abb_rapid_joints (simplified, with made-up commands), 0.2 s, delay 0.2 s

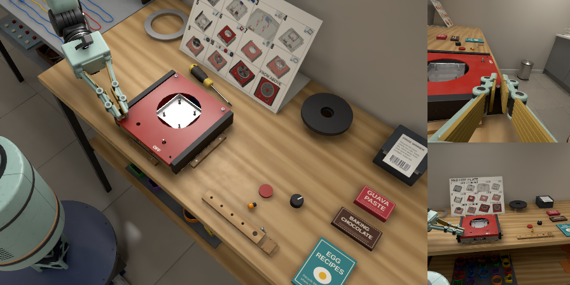R joints 30 48 139 -59 70 6, 168 -396 79, -86 -43 -28, -44 90 0, 9. Torso joints 75. Base. Camera -534 -585 947, 54 -6 -84, -12 -99 0
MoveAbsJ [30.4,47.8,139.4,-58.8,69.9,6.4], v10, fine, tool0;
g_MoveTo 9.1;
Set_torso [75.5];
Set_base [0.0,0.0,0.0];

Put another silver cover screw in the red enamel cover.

MoveAbsJ [30.4,47.9,139.3,-58.8,69.8,6.5], v10, fine, tool0;
g_MoveTo 19.4;
Set_base [-0.1,0.0,0.0];
